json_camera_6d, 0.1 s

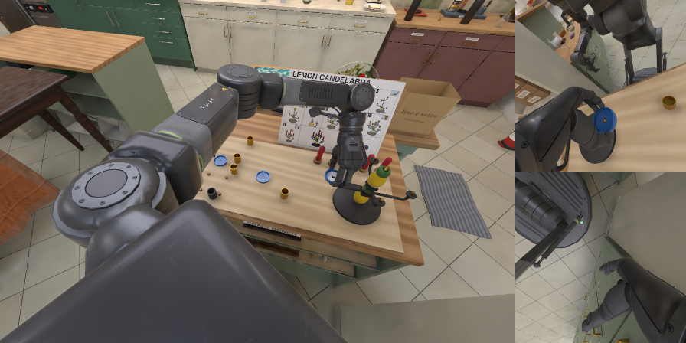R 247 626 429, -47 88 -5, 42 28 87, 96, tips 15 -12 123, 24 105 124, 6 106 125, -10 40 66, -21 39 60. L 241 10 587, 0 61 80, -2 -79 61, 49, tips 15 -15 124, 24 -79 126, 6 -79 125, -10 -43 56, -22 -42 51. Base. Head 44 53. Camera 1454, 0 -60 -80
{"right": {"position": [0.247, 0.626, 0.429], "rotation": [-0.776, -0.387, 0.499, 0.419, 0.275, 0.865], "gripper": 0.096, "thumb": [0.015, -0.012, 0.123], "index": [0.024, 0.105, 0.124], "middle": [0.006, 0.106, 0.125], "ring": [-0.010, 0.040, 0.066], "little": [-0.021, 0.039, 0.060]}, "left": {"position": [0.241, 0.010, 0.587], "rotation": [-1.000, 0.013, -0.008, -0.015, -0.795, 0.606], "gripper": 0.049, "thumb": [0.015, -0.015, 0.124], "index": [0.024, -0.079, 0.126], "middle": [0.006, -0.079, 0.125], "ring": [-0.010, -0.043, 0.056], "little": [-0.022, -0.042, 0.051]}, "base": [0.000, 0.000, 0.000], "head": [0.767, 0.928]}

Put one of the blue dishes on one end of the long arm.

{"right": {"position": [0.247, 0.626, 0.429], "rotation": [-0.776, -0.386, 0.499, 0.420, 0.275, 0.865], "gripper": 0.096, "thumb": [0.015, -0.012, 0.123], "index": [0.023, 0.106, 0.124], "middle": [0.006, 0.106, 0.125], "ring": [-0.010, 0.040, 0.066], "little": [-0.022, 0.039, 0.061]}, "left": {"position": [0.240, 0.012, 0.590], "rotation": [-1.000, 0.013, -0.008, -0.015, -0.795, 0.606], "gripper": 0.034, "thumb": [0.016, -0.033, 0.121], "index": [0.022, -0.069, 0.124], "middle": [0.006, -0.070, 0.124], "ring": [-0.010, -0.043, 0.056], "little": [-0.021, -0.041, 0.051]}, "base": [0.000, 0.000, 0.000], "head": [0.766, 0.928]}
